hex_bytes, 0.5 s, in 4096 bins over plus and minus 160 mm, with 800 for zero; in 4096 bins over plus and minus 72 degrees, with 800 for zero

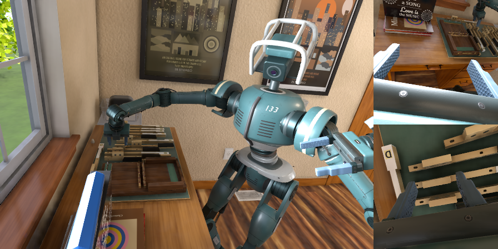R -278 544 979, -8 90 42, 98 0 19, 63. L 370 274 519, -90 41 15, 12 -9 99, 110. Base. Camera 631, 4 39 92, 99 -11 0

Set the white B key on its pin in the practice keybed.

7607F29628097EE8036DC800800800800800800000800800800
